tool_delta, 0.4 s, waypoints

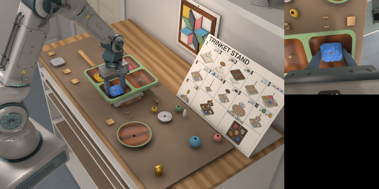R -108 893 1083, 0 100 0, -83 0 -55, 57. Base. Camera 995, 0 65 76, 100 0 0

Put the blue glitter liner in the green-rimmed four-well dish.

R496505471500500499515 B500500500
